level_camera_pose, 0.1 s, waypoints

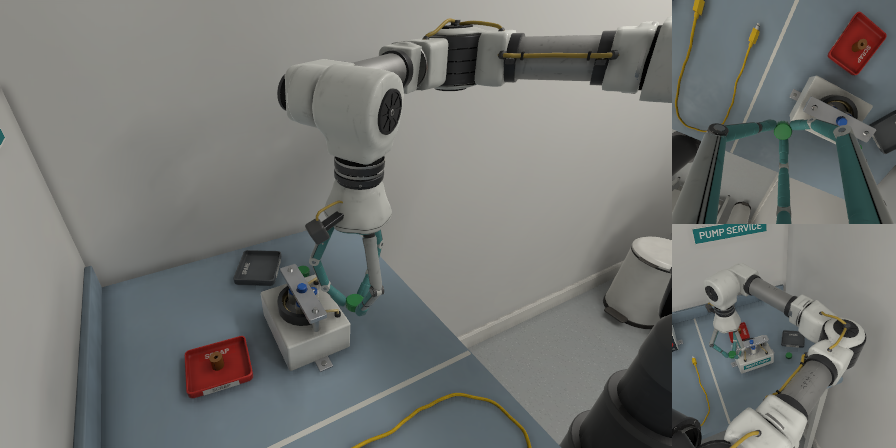R 27 418 417, 0 100 0, -39 0 92, 22, tips 0 -19 199, 14 8 199, -15 8 200. Base. Camera 550, 0 56 83, 100 0 0
R507604354500600500461500592022t500500500i500500500m500500500 B500500500

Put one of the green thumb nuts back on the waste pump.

R492605356500600500442500582008t500513496i484491494m518490493 B501500500
